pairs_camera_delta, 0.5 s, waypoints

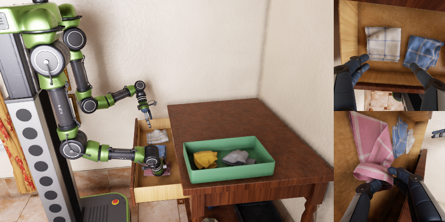R -26 294 1377, 16 8 98, -16 -98 11, 0, tips 0 -4 146, 12 6 147, -12 4 147. L -116 70 1662, 26 86 44, 8 43 -90, 90, tips 0 54 146, 12 -53 147, -12 -52 147. Base. Camera 1542, -5 -90 -43

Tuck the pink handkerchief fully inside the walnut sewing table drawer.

R: position x=-9 y=+5 z=+12 rotation rx=-1.0 ry=-5.2 rz=+3.1 thumb thumb_x=+0 thumb_y=+32 thumb_z=-22 index index_x=+0 index_y=-27 index_z=-16 middle middle_x=+0 middle_y=-26 middle_z=-15 | L: position x=+0 y=+0 z=+0 grip=+1 thumb thumb_x=+0 thumb_y=+0 thumb_z=+0 index index_x=+0 index_y=+0 index_z=+0 middle middle_x=+0 middle_y=+0 middle_z=+0
